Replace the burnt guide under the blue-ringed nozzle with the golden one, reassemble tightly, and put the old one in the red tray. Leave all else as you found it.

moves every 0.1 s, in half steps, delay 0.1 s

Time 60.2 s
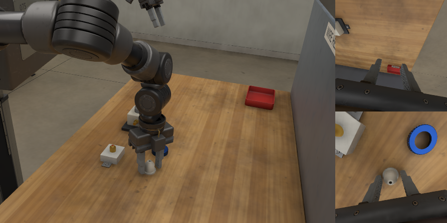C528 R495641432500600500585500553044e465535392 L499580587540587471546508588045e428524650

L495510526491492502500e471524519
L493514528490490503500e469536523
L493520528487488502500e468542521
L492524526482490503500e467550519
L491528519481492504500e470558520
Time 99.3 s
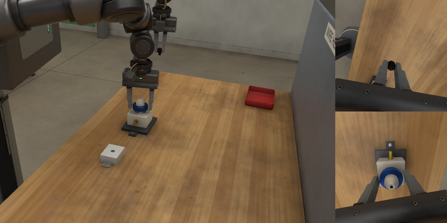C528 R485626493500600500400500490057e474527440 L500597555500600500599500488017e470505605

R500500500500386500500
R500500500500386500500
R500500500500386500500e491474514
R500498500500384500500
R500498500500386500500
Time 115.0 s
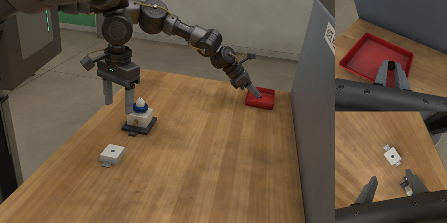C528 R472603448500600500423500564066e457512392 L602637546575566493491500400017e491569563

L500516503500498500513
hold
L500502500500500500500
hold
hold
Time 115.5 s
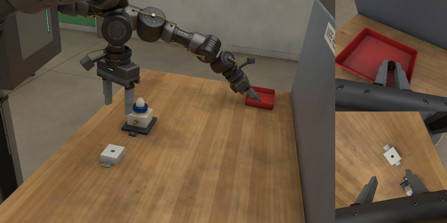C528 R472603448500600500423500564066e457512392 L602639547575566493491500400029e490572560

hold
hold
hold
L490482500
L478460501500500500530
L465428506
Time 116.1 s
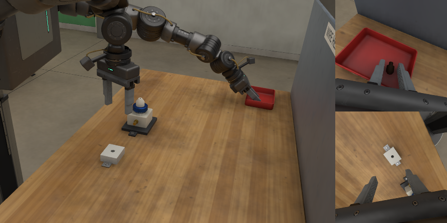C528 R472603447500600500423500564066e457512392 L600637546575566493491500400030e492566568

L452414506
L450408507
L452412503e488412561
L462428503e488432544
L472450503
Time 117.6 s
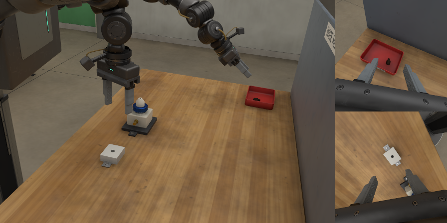C528 R472603448500600500423500564066e457512392 L587611548575566493491500400060e489541589

hold
hold
hold
hold
hold
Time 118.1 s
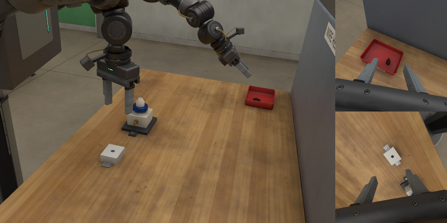C528 R472603448500600500423500564066e457512392 L587611548575566493491500400060e489541589

done
